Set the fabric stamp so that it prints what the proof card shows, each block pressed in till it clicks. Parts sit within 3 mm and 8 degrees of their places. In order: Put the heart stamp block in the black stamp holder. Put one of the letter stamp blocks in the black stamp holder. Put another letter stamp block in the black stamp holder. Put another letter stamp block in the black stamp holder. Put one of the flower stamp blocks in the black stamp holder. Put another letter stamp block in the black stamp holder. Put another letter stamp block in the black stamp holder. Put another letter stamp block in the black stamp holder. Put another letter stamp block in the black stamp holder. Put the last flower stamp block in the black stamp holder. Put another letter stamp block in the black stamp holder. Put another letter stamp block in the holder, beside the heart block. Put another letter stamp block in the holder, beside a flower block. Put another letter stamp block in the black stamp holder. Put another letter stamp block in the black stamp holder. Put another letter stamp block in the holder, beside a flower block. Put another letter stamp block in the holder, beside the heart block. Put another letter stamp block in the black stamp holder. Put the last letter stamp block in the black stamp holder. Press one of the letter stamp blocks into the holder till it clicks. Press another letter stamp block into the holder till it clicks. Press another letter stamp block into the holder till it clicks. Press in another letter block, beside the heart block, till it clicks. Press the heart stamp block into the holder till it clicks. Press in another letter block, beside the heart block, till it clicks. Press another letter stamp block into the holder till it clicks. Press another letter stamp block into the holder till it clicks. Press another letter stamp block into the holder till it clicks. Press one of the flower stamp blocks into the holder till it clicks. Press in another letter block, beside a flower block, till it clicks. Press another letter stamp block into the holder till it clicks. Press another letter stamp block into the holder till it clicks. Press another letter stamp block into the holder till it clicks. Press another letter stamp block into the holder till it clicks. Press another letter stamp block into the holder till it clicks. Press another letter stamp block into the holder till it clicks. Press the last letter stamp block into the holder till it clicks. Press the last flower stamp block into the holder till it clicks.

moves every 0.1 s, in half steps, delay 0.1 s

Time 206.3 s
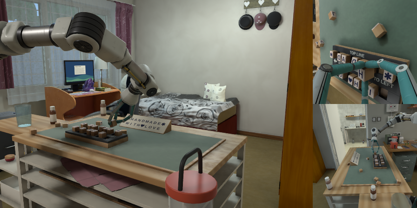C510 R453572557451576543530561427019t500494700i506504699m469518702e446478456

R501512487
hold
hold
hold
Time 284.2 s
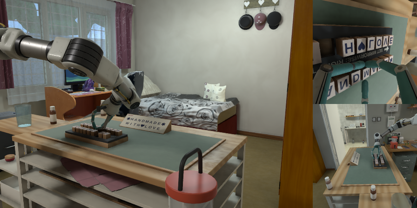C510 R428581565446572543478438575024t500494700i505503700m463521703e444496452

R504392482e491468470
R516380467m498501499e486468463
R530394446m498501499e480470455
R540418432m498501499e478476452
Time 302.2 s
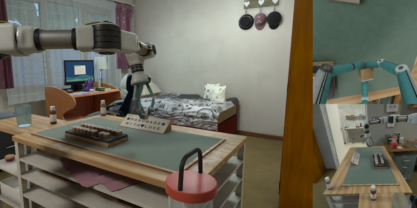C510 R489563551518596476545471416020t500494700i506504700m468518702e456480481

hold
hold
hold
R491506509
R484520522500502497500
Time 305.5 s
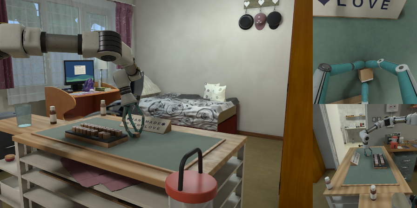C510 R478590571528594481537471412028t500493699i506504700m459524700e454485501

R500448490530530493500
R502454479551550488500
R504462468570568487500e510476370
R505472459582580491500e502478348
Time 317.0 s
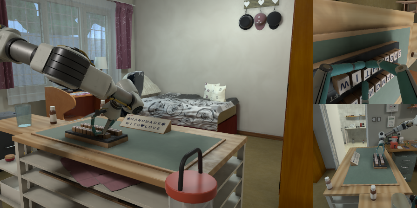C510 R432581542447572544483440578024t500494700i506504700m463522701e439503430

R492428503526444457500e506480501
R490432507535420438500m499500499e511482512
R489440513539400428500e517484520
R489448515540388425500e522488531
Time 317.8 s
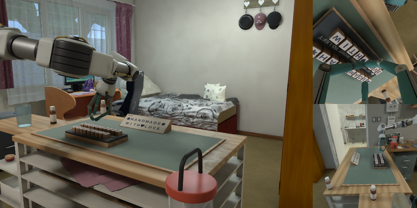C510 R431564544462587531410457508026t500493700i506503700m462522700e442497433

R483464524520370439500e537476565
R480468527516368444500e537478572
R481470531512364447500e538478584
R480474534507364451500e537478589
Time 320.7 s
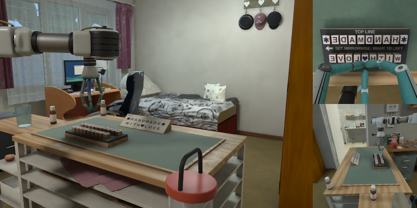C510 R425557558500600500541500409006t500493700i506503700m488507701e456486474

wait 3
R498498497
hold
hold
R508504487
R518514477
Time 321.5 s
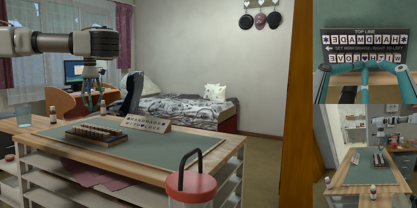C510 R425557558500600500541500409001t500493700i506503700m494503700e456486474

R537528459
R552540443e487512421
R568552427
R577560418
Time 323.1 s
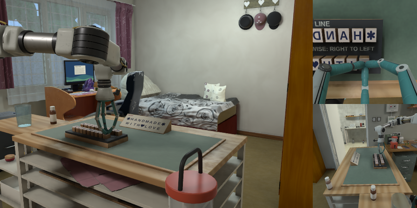C510 R445580538500600501541501409001t500494699i506504699m494504699e451488451

R499516498t500500502i499499501
R497494500e499506498
R484486509
R470482519t500499500
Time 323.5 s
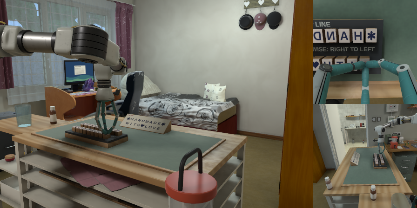C510 R445580538500600501541501409001t500494700i506504699m494505699e451488451

R463488524t500498499
R464498521t500499499
R475514513
R485526506t500501500
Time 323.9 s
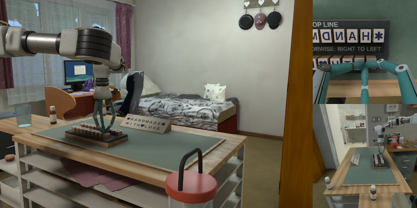C510 R441579541500600500541500409001t500493699i506504700m494503700e452488454

R492532503
R496540501
R496540501t500500501m500499501
R497534500t500499502
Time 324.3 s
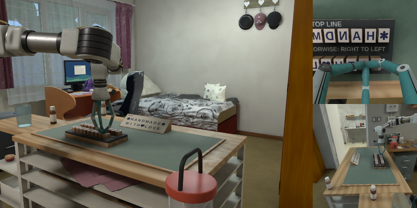C510 R440580542500600501541501409001t500495699i507506699m495505699e453487456

R499514498t500498502i499498501e499510498
R496494501t500497503
R484486509t500495503
R470482519t500498500
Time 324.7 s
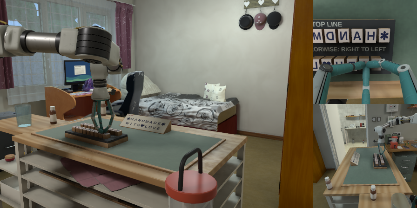C510 R439580542500600501541500409001t500495699i507506699m496506699e453488456

R461488525t500497499
R464498521t500500498
R475516513t500501500
R486528505
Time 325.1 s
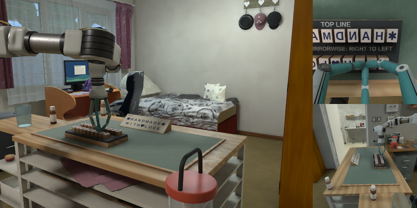C510 R435578545500600500541500409002t500492699i507504700m495504700e454488460

R494534502
R497540500
R499540498
R499534498e501506504
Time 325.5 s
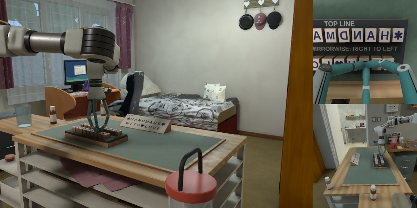C510 R434580546500600501541501409002t500495699i507506699m496506699e454487462

R500516497t500497502e499508496
R497494500t500496503e498510494
R484486509m500499501e502502506
R471482521e505502521
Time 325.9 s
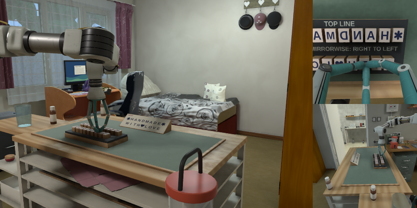C510 R434580546500600501541500409001t500494699i507505699m496505699e454488461

R463488524t500499499e507496534
R466498522t500502498e507498530
R475516513t500501498
R487526507
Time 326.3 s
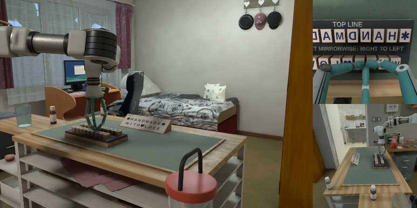C510 R430579549500600500541500409002t500493700i507504700m495505700e455488465

R494534502t500500501
R499540498t500500501m499500501
R499540498m500500501
R499534496t500497503
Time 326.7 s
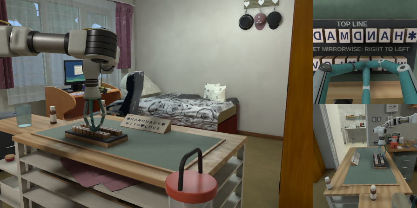C510 R428580550500600501541501409001t500495699i507505698m497506698e455487468

R499514496t500496503
R498494497
R485486506t500494503
R471482518
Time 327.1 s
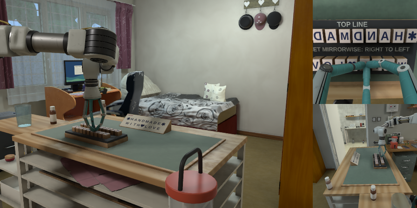C510 R428580550500600501541501409001t500495699i507505699m496506699e455487468

R463488524t500499499
R466498522e503504535
R475516513t500501498
R486526505t500501500
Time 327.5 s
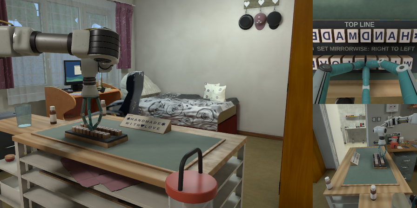C510 R424578553500600500541500409002t500493699i507504700m495505700e456487472

R494534499
R497540500
R499540498500500500500t500499501
R499534498t500497502
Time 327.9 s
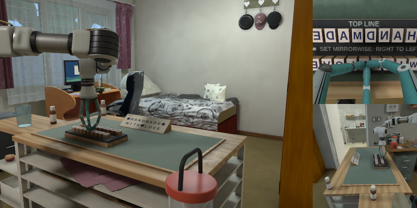C510 R423580554500600501541501409002t500495699i508506699m497507698e456487474

R499514498t500496503
R497494500
R484486509t500495503
R471482518t500498500
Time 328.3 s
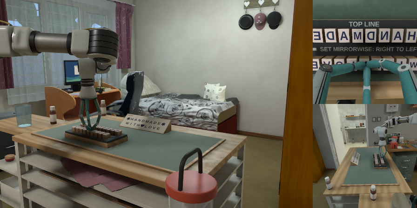C510 R423580554501600501541501409002t500495699i508506699m497507699e456487474

R470482519t500498499
hold
Rt500501500
hold
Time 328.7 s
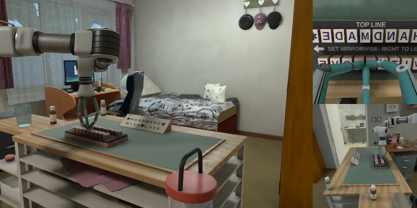C510 R419578557500600500541500409002t500492699i507504700m495505700e456486478

hold
hold
R489504505
R481510508
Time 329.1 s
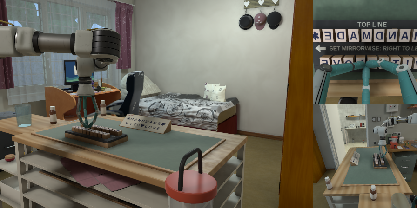C510 R419578557500600500541500409002t500494700i507504700m495505700e456486478

R481522508
R487530507
R494534502
R499540498
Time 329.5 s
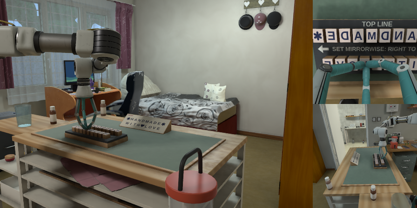C510 R417580558500600500541500409002t500494699i507505699m496506699e456486481

R499540498
R499534498t500497502m500499501
R500514497t500495502e500506493
R497494500t500495503e500508490
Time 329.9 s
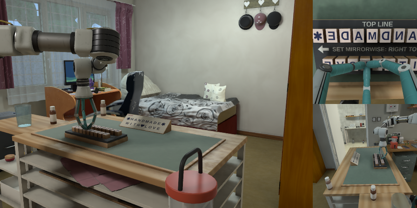C510 R416580558501600501541501409002t500495699i508506698m496507698e456486482

R484486509t500495503
R470482519
R463488524t500500499
R466498522t500503498
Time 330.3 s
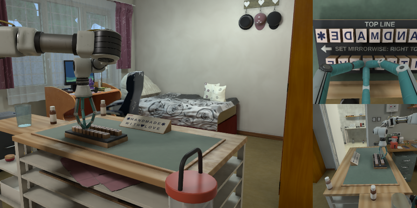C510 R415579560500600500541500409002t500493701i507504700m495506700e456487483

R475514513t500501498
R486526505t500501500
R493534500t500499501
R498540497t500499501m499499501
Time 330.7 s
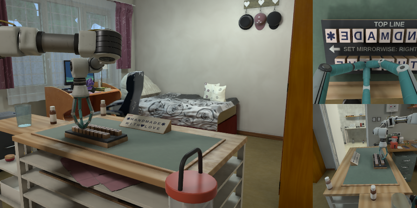C510 R411580562500600500542500409001t500495699i507505699m497507699e456486488

R499540498t500498501m500499501
R499534498t500496502
R499514498t500495503
R497494500
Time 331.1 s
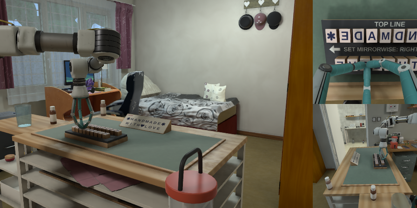C510 R411580562501600501541501409002t500495698i508506698m497507698e456486489

R484486509t500494503i499499501
R470482519
R463488524t500499499
R465498520t500503498
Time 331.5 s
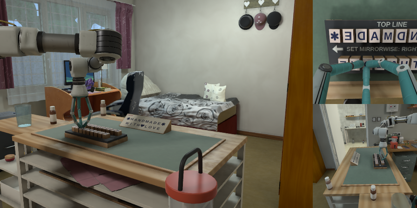C510 R409579564500600500541500409003t500492700i507505700m496506700e456486491

R475516513t500502498
R486528505t500501500
R494534499
R499540498i498499500
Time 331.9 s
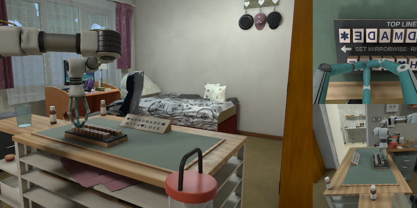C510 R405580566500600500541500409002t500494699i508505699m497507699e455485496

R500540497t500499501i499499501
R500534497t500498502
R500514497t500497503
R499494498
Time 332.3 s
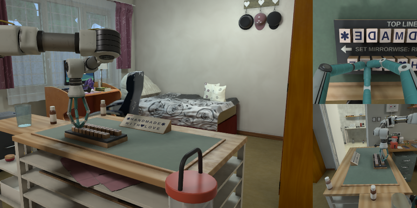C510 R405580566501600502541501409003t500495699i509506698m497508698e455485497

R486486508t500496503
R471482518t500498500
R463488524t500497499
R466498522t500500498
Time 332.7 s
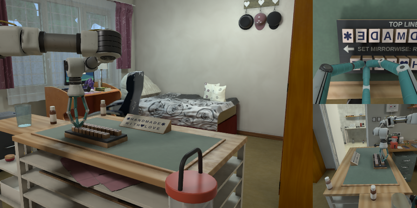C510 R403579568500600500541500409003t500493700i508505700m496506700e455485498

R477516512t500501500
R488526504
R494534499
R498540497
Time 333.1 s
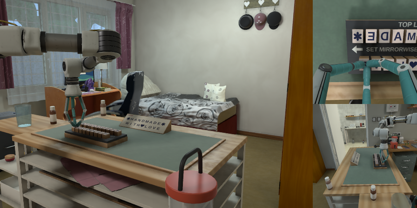C510 R400580570500600501541500409003t500494700i508505699m497507699e454484503

R498540497
R499536496m500499501
R499516496t500498502
R502494499t500497502
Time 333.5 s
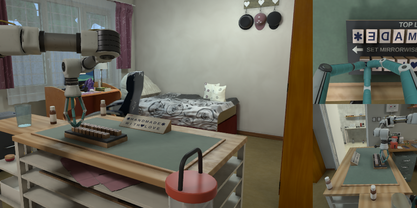C510 R400580571501600502541501409004t500495699i509506699m497508698e454484504

R505486511t500496503
R510482525t500499500
R517482542
R522486551
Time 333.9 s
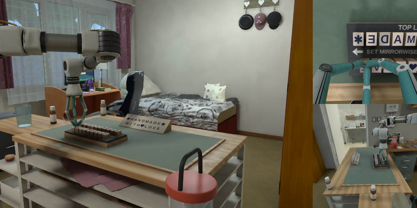C510 R401579573500600500541500409004t500492700i508505700m496507700e454485504

R524492557
R524496557
R519502548
R514510534
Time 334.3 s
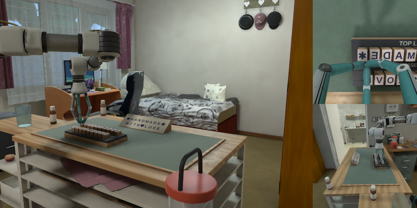C510 R405578582500600500541500409003t500493699i508505700m496507700e452484509

R507520517
R502528506e498498511
R500534500
R499540498
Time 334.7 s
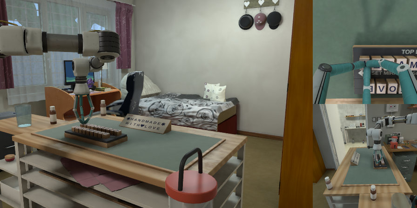C510 R406579585500600500541500409003t500493699i508505699m496507699e451484512

R499542498t500500501
R500536497
R500516497t500498502
R504496495
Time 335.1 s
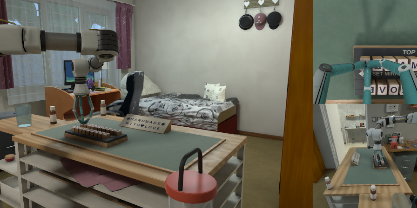C510 R406580585500600501541501409004t500495699i508506699m497509698e451484513

R517486486t500497503
R530482476
R533488471t500500499
R527498473t500501498
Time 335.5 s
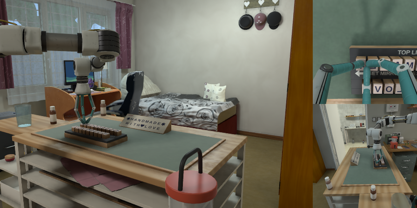C510 R409579584500600500542500409004t500492702i508505700m496507700e452484510

R514514482t500501498
R505526489
R499534496
R499540496
